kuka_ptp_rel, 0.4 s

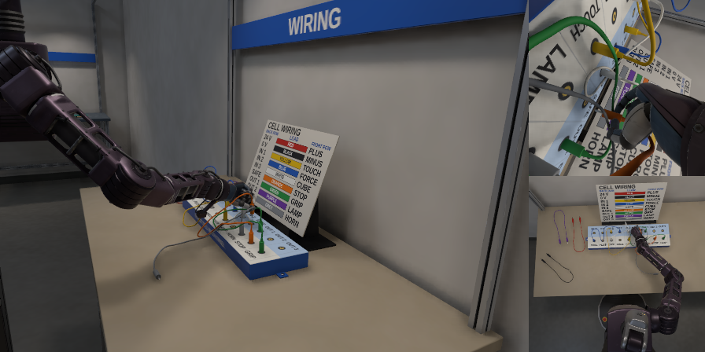R joints 39 27 -62 78 -17 -33 1, 639 -108 99, 77 -43 -47, 49 87 0, 2, tips 14 28 90, 16 48 93, 6 38 52, -8 36 46, -18 35 42. Torso joints 781. Base. Camera 169 -1108 481, 43 87 -25, 90 -44 3

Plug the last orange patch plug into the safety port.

GRIP(0.0)
